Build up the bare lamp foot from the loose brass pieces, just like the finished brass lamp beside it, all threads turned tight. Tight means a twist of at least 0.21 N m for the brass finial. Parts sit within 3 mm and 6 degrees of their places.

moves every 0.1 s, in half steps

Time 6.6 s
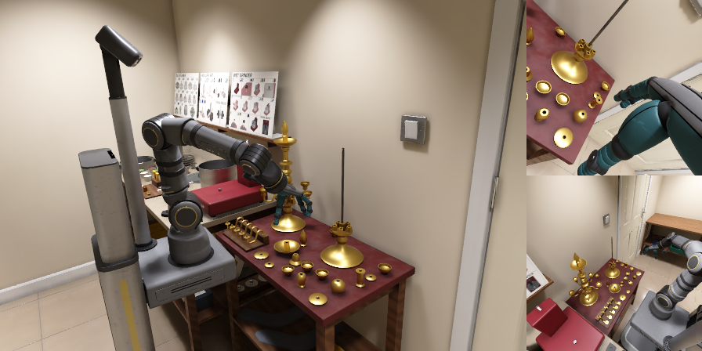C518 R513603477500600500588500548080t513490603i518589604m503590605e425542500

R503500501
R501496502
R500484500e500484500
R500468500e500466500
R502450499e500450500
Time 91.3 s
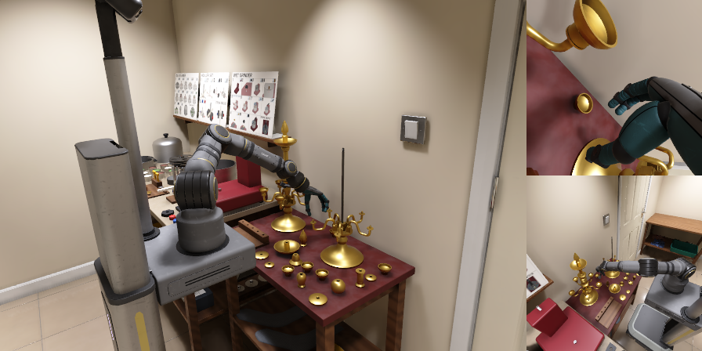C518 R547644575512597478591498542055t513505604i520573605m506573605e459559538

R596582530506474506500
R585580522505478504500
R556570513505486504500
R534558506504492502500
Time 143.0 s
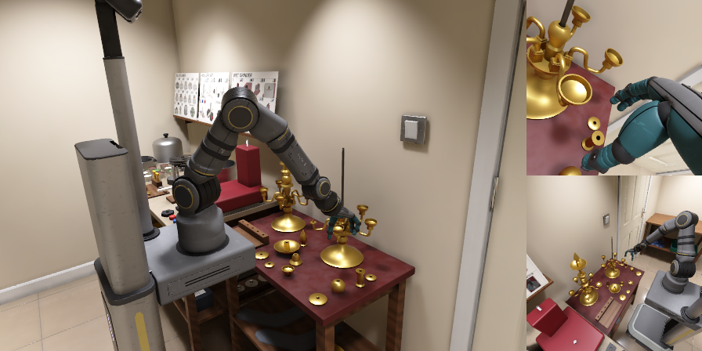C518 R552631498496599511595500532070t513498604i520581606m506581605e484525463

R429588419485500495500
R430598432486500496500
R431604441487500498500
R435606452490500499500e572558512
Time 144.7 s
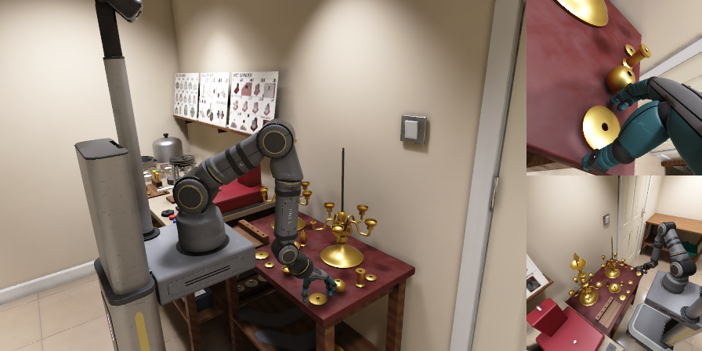C518 R531671479500600500595500532070t513498604i520581606m506581605e505545468

R501518502
hold
R502502499
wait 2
Rt500504500i500498499m499497500
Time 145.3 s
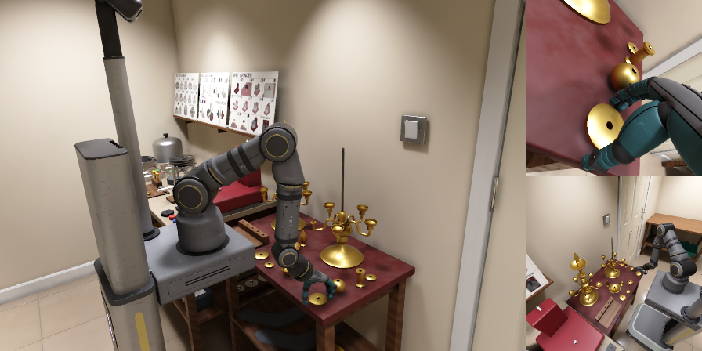C518 R531672479500600500595500532070t513498604i520581606m506580605e506547468

Rt500506500i500496499m499494500
Ri500496500
Rt500505500i500494500m500494500
Rt500505500i500493500m500495500
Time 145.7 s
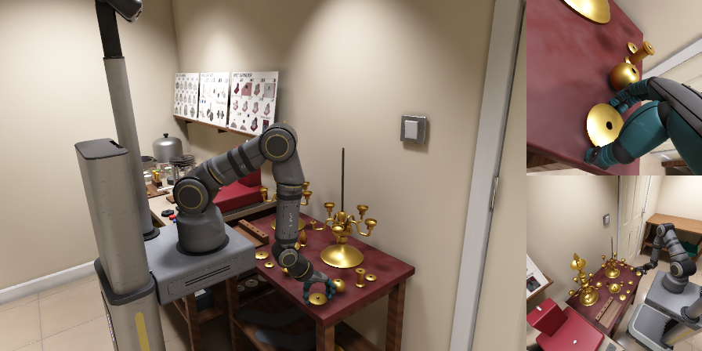C518 R531672479500600500595500532058t513504604i520574605m505575605e506547468

Rt500506500m500495501
Ri500494500m500495501
Rt500505500i500499500m500495500
Rt499500500m500495500
Rm500495500
Rt500504500i499497500m500499500
Rt500509500i499495500m500497500
R498500501t501513499i499493500m500495499
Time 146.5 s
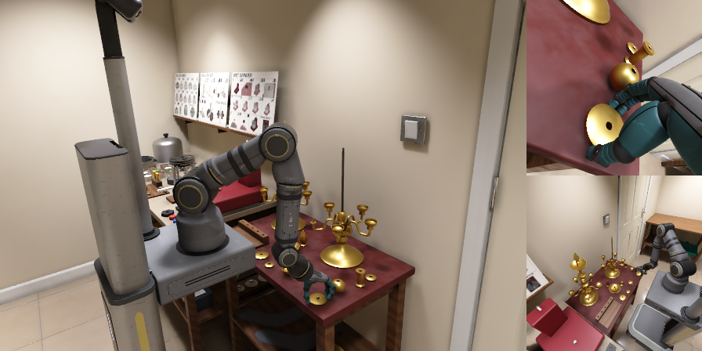C518 R531672479500600500595500532051t513508604i520571605m505572605e506547468

R500496500
R500488500i500493500m500494499
R501470502
R502450503
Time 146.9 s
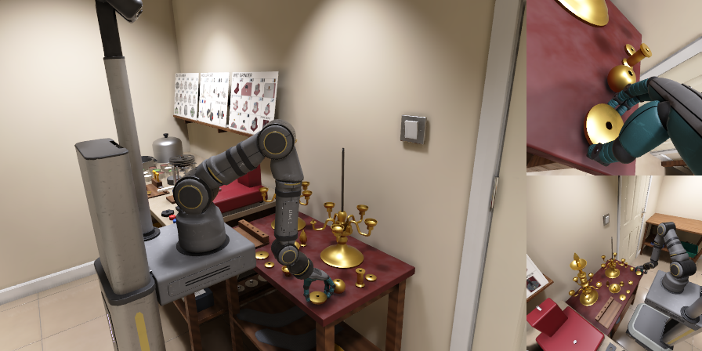C518 R531669479500600500595500532050t513508604i521570605m505571605e505545468

R509422511
R517398520
R529382538
R537376552
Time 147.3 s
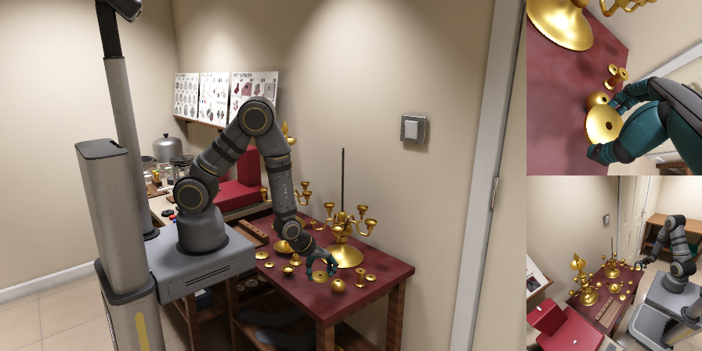C518 R534651484500600500595500532050t513508604i521570605m505571605e494531471

R544374564
R545376566
R543380563
R543386558
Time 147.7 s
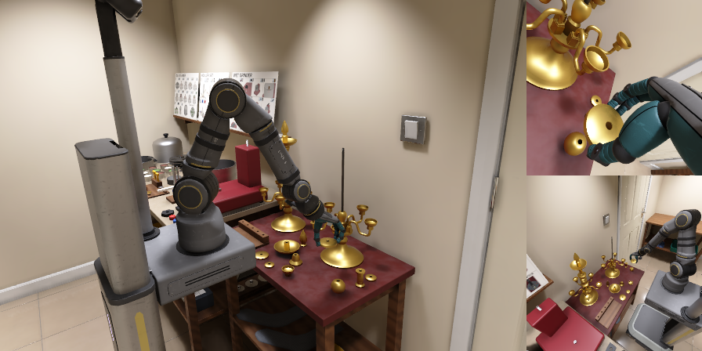C518 R542629495500600500595500532050t513508604i521570605m505571605e476519474

R542388556
R545390557e461488477
R545386562e471492489
R545382569e479494503
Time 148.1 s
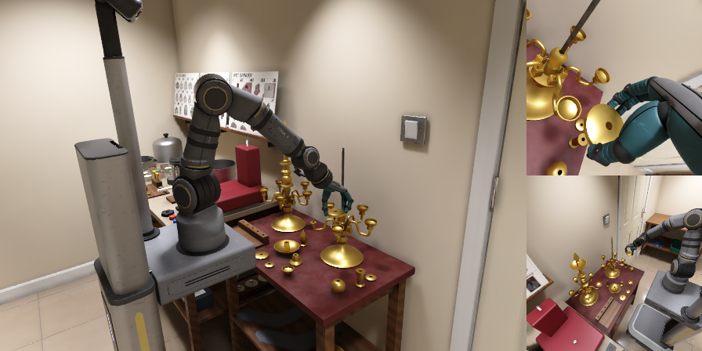C518 R550609505500600499595501532050t513508604i521570605m505571605e468516471

R545376569e490496506
R546374568e501500506
R546376568e515504503
R546376568
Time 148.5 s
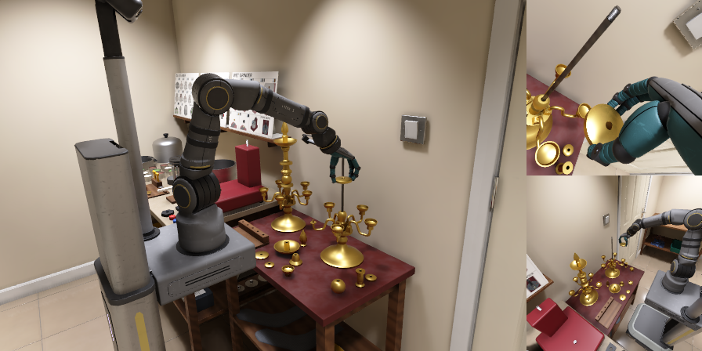C518 R558587517499600500595501532050t513508604i521570605m505571605e467516472

R541378571
R537380576
R523394584
R504416590
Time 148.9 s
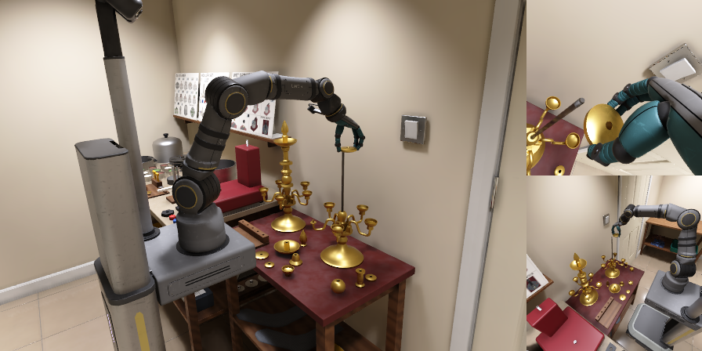C518 R564566531499600500595501532050t513508604i521570605m505571605e475519474

R490456578
R489500548
R495524519
R499522503
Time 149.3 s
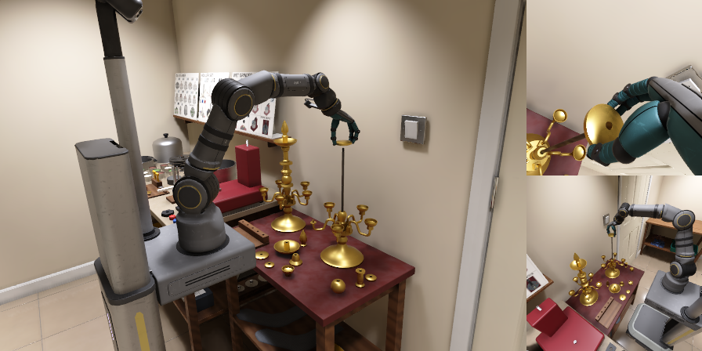C518 R562566540499600500595501532050t513508604i521570605m505571605e479520478

hold
hold
hold
R499502498503500498500
R499508498505500497500
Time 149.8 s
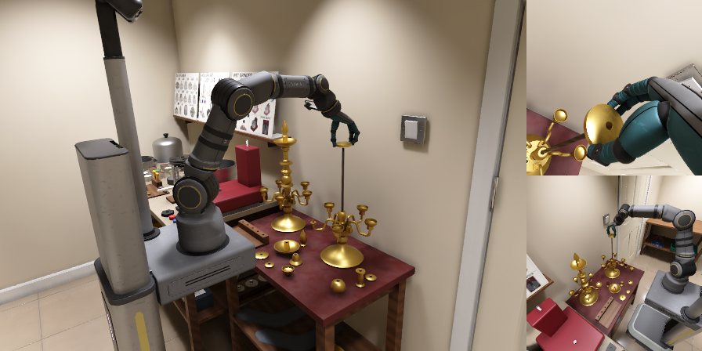C518 R562567540500600500595500532050t513508604i521570605m505571605e478520478

R499512498
R502512499
R502508499
hold
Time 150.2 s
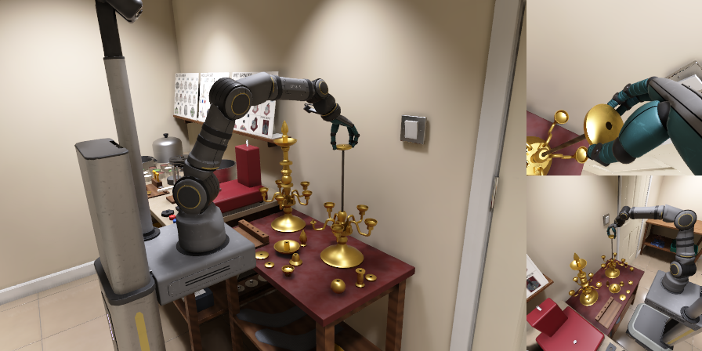C518 R562569540501600502595498532050t513508604i521570605m505571605e478520477

hold
hold
R501518497515500505500
R501538495527500510500e506504471
R504562491540500514500
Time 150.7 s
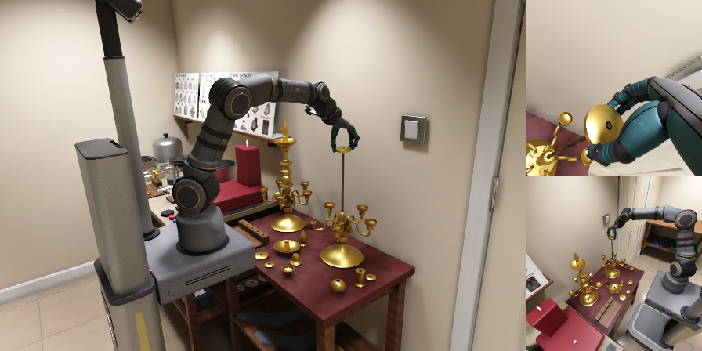C518 R562572540499600509595498532050t513508604i521570605m505571605e478520475

R504578491544500516500
R503596494534500510500
R501610497517500506500
R499618498
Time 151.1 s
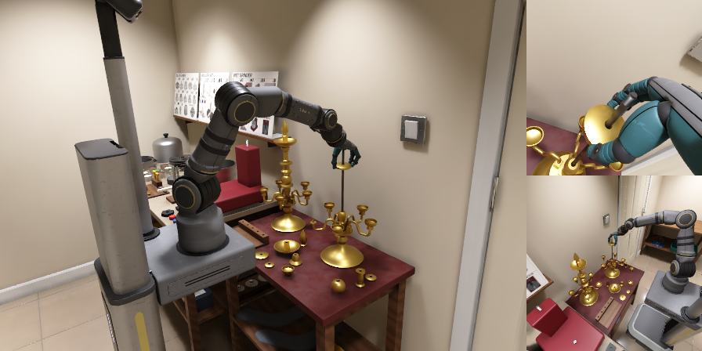C518 R562588539492595530595498532050t513508604i521570605m505571605e482523469

R500622500
R499620498
R499618498
R499610498
